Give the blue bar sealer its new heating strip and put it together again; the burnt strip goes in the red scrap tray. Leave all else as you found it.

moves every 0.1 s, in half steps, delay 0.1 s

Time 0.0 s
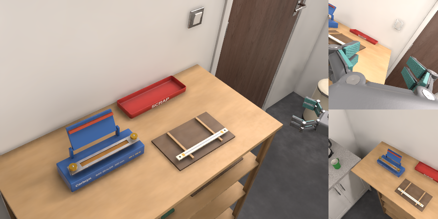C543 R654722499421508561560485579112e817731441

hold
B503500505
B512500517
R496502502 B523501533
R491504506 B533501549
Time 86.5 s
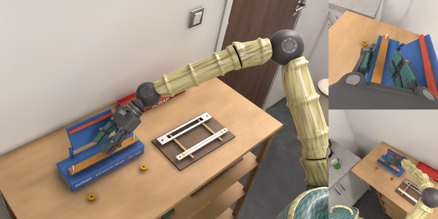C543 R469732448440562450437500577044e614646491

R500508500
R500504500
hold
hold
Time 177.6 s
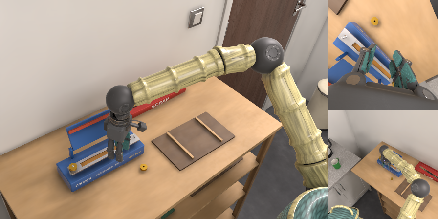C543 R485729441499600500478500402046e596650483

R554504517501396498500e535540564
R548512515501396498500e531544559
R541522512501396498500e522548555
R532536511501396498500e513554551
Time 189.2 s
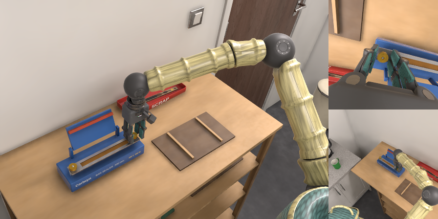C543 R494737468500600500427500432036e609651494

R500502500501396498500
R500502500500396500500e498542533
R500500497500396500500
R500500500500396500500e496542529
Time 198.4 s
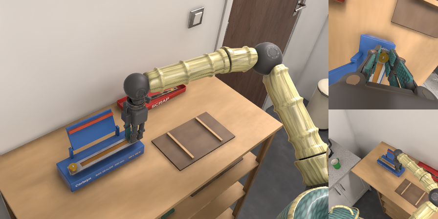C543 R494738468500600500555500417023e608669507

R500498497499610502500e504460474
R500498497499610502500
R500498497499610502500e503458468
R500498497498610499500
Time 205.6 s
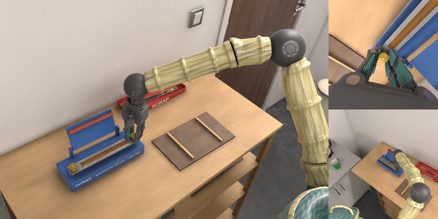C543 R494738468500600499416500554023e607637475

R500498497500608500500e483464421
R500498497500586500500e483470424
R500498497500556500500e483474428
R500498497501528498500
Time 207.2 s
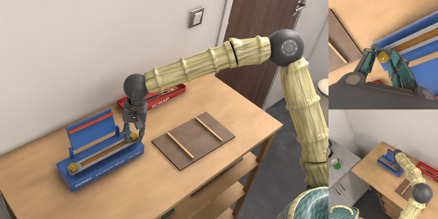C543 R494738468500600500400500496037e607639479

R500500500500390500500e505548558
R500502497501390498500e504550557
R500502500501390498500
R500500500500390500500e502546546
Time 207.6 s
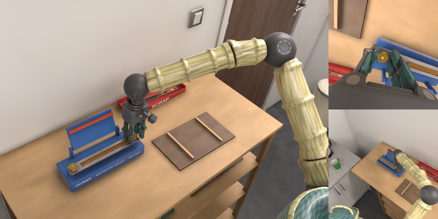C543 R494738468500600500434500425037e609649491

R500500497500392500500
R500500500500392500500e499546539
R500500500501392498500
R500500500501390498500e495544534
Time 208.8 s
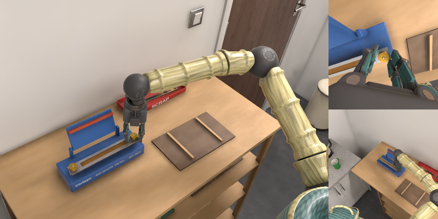C543 R494738468500600500599500516037e607675511

R500498500500422500500
R501500498500454500480
R500500497500490500500
R500500497500526500500e500494497
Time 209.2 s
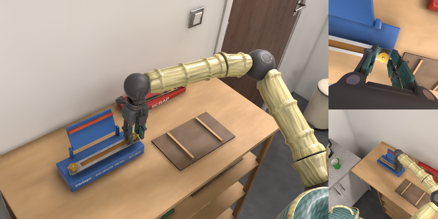C543 R494738468500600500580500560029e606680513

R498500499500564500500
R498500499500592500500e504474488
R498500499500604500500
R498500499499606502500e506468485
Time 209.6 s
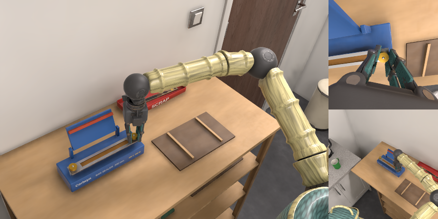C543 R494738468500600500599500514023e606677512

R498500499499608502500
R498500499500608500500e504466481
R500500497500612500500
R500500497500610500500e505462476
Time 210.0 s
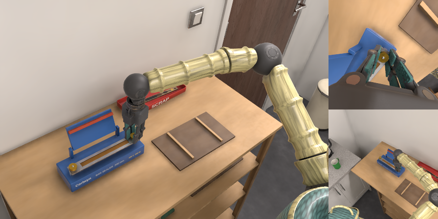C543 R494738468500600500578500438023e607670508

R500500497500610500500
R500500497500610500500e504460471
R500500497499610502500
R500500497499610502500e503458465
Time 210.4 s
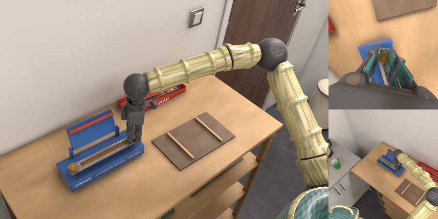C543 R494738468500600500508500400023e608661502

R500500497500610500500
R500500497500610500500e499456460
R500500497500610500500
R500500497498610499500e496454450
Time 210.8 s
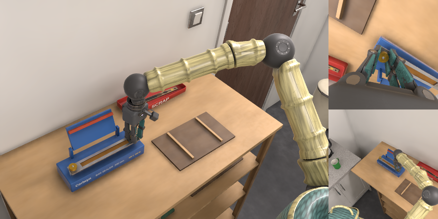C543 R494738468500600500433500426023e609652494

R500500497500612500500e496456448
R500498497500610500500
R500498497500608500500e493454438
R500498497500610500500
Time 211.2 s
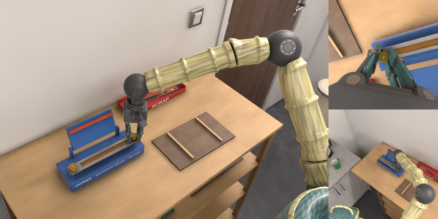C543 R494738468500600500400500499023e608642483

R500498497500610500500e489458430
R500498497500610500500
R500498497500612500500e484464422
R500498497500610500500
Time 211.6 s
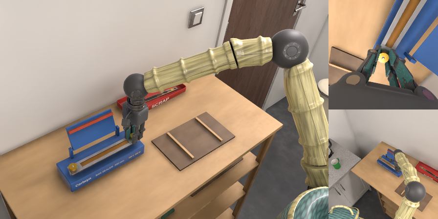C543 R494738468500600500431500572023e605633468

R500498497500588500504e480470419
R500498497500560500500e480476424
R500498497500532500500
hold
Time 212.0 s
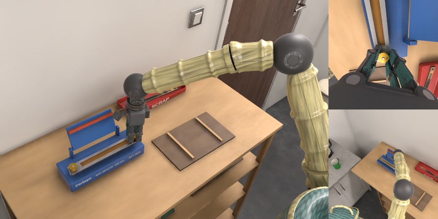C543 R494738468500600499478501598025e602627452

R500498497500506500500
hold
hold
hold
R500498497500504500517
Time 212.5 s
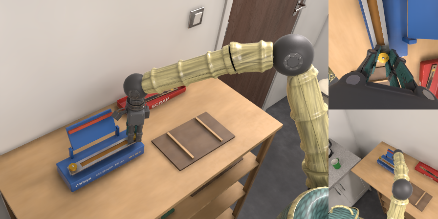C543 R494738468500600500480500598025e601627450

hold
hold
hold
hold
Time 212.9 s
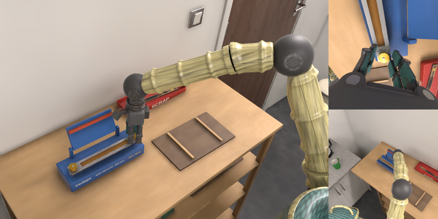C543 R494738468500600500482500598042e601627450

hold
R501486498e499492474
R501470498502498501500e502484457
R503456495504494505500e518478464
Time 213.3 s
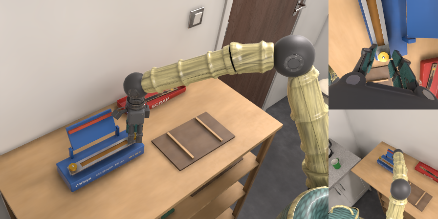C543 R494737468500600500482500598042e601626448

R506450492505490511500e537474480
R511450488509482519500e558468485
R514452481513476527518e575464485
R517452476518472530500e584462482
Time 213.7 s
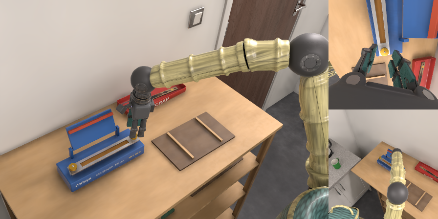C543 R496726466489599504472493596042e608620442

R519456474519470531500
R519458474521468532500
R519458474522470531500
R517456476525472527500
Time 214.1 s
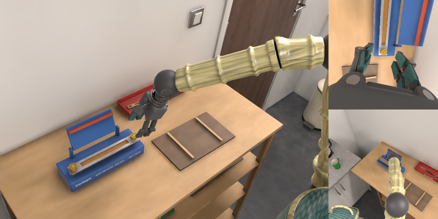C543 R500717461464592513456471585060e626613438

R516460477526474526500e572484493
R515466479522478524500e573498542
R513470485519482521500e568508573
R508478489514486515500e544510561
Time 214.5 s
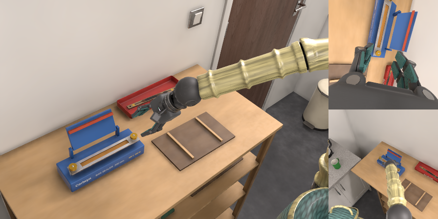C543 R503709456445581520450448569060e642609437

R501486491509492509500e523506534
hold
R500500500
hold
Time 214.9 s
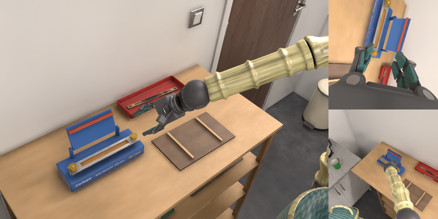C543 R504706455439576522449442564060e648611445

hold
hold
hold
hold
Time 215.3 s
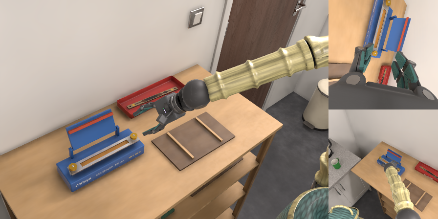C543 R504706455439576522449442564060e648611445

hold
hold
hold
hold
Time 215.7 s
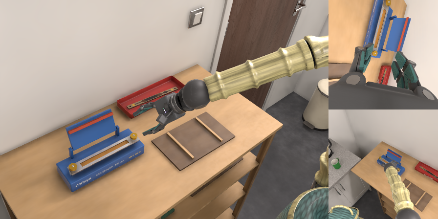C543 R504706455439577522449442564060e648611445

done
